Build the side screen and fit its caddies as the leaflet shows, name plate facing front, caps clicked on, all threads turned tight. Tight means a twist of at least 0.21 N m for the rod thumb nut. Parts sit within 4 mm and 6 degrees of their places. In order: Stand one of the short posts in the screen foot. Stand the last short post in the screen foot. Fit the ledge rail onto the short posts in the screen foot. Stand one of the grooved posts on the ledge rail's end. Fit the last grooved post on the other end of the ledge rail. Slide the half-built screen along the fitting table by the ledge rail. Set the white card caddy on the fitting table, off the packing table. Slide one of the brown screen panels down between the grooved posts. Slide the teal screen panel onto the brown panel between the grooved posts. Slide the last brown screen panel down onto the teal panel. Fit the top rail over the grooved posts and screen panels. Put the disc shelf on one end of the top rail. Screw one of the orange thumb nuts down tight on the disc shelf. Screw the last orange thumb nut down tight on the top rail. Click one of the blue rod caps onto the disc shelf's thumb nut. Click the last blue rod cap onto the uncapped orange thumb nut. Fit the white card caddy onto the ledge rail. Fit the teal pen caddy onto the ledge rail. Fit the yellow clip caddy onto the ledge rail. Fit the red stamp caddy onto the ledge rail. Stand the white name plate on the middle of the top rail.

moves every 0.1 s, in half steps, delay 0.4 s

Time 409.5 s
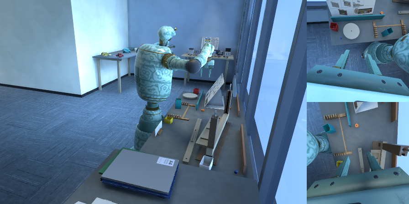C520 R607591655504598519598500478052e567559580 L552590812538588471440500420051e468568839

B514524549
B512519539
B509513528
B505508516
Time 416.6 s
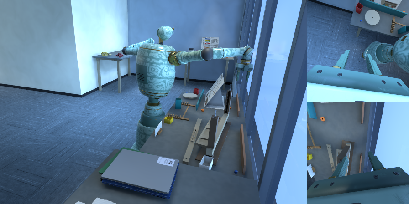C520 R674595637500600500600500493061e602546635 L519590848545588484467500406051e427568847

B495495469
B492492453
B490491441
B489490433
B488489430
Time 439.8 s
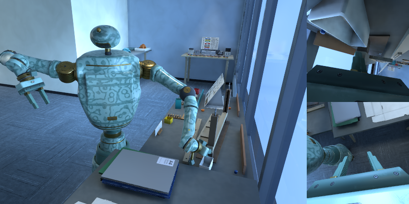C520 R372590480545588485467500406056e301545545 L585665500569555547443501582000e552589530

L518502534
L518504539
L520504540504496499500
L521504539
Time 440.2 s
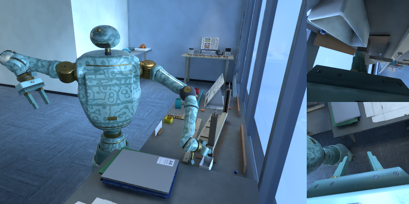C520 R372590480545588485467501406056e301545545 L585665500569556546444501583000e553589530

hold
hold
hold
L521502532
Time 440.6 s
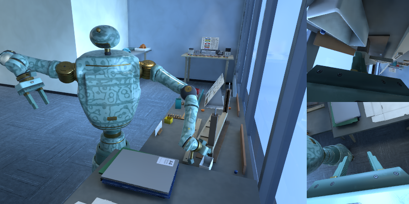C520 R371590480545588485467501406056e301545545 L585665501569556545444501583000e554588532

hold
hold
L522502533
L523502535
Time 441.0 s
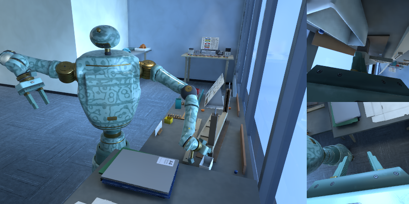C520 R371590480545588485467501406056e301545545 L585665502569556546444501583000e554588532

L527502540
L529502546
L532502551
L533502555
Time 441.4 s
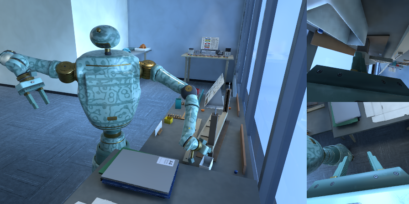C520 R372590480545588485467501406056e301545545 L586665503569556546444501583000e555588533

L536502560
L539502563
L539500563
L539500563
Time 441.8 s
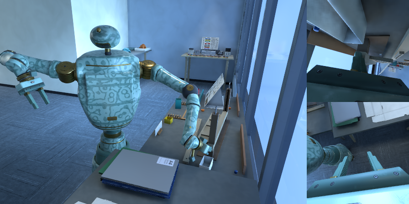C520 R372590480545588485467501406056e301545545 L587665506569556546444501583000e557587535

L531500556
L529500553
L529500553e516490525
L531500556
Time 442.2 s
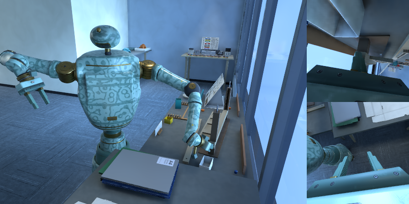C520 R372590480545588485467500405056e301545545 L593666515569556546444501583000e561586542

L531500556
L531500556
L530500555
L530500555
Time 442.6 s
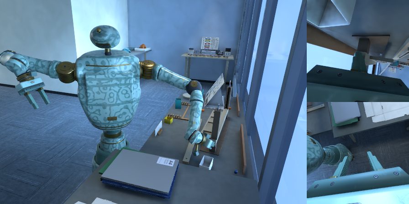C520 R372590480545588485467501406056e301545545 L595666520569556546444501583000e564584545

L527500550
L523500545
L520500537
L518500534
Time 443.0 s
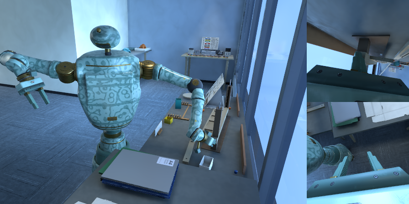C520 R372590480545588485467501406056e301545545 L599666526569556546444501583000e566583550

hold
hold
hold
L513500525
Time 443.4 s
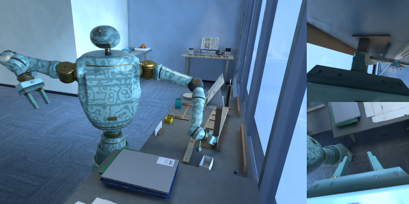C520 R372590480545588485467501406056e301545545 L601666530569556546444501583000e568582554

L511500522
L508500514
L504500505
L498498494
L493496483
L486486473
L484476467
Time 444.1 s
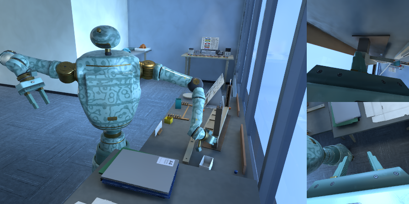C520 R372590480545588485467500406056e301545545 L601666530569556547443501582000e567582554

L485468469
L486466473
L490472480
L495480489
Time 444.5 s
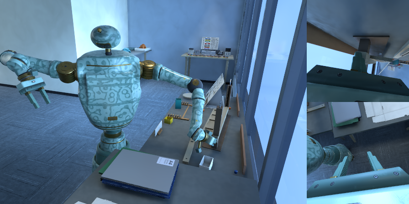C520 R372590481545588485467500405056e302545545 L599664526568555548442500582000e566582550

L498490494
hold
hold
hold
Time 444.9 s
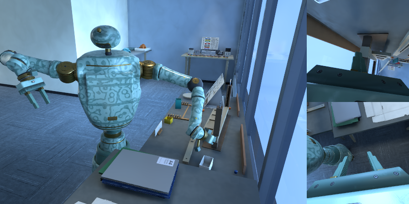C520 R372590481545588484467500406056e301545545 L596658520568555548442500582000e566580548

L499500498497498502510
L495500494494496505520
L491500484487492509500
L486500478483490515511
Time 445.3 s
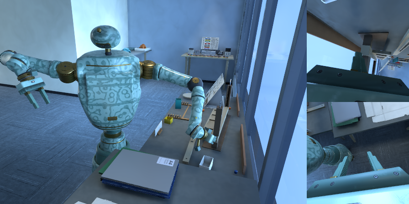C520 R372590481545588484467500406056e301545545 L596657520568555548442500582000e566580547

L483502470479488518500
L480502465475484521510
L478502464474484522500
L477502462473484524510
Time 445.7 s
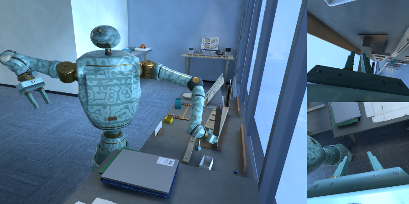C520 R372590481545588484467500406056e301545545 L595657517564561547439502579031e566579548

L479502461473484524500
L479502461474484522510
L478502459474484522500
L478500459472482523511
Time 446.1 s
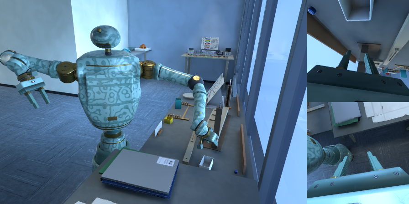C520 R372590481545588484467500406056e301545545 L591658511551576542432506573041e567578549

L476500461472482523500
L479498461472484523508
L478498459472484523500
L478498459474484522500
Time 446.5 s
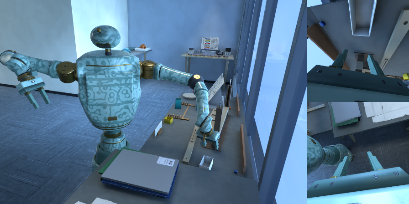C520 R372590481545588484467500406056e301545545 L586658502532589531422507563061e567577550

L481498464477486519500e502496506
L486498471480488517500
L489498478485492513500
L493500488491496509500
